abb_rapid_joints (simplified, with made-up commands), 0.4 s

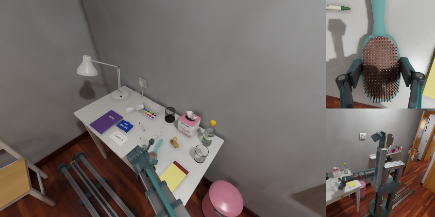R joints -83 81 60 64 -23 -68 -118, 207 618 796, 39 20 -90, 46 -89 1, 68. Torso joints 597. Base. Head 52 42. Camera 6 236 1593, 46 59 -67, 79 -61 0
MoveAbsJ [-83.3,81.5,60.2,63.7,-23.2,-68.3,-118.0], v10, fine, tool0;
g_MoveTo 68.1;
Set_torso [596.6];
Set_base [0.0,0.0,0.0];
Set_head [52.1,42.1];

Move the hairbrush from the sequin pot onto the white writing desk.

MoveAbsJ [-83.2,78.7,63.2,66.7,-23.5,-65.7,-116.8], v80, fine, tool0;
g_MoveTo 58.0;
